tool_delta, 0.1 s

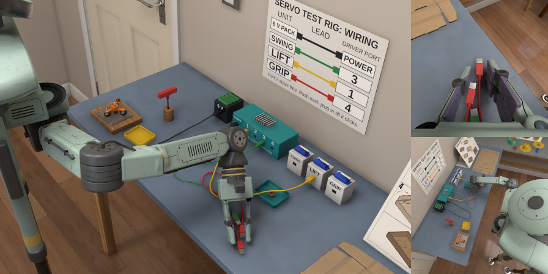R 92 985 839, 9 73 -68, -99 0 -13, 28. Base. Camera 1013, 0 62 78, 100 0 0

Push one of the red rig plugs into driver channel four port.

R500500503501500501472 B500500500
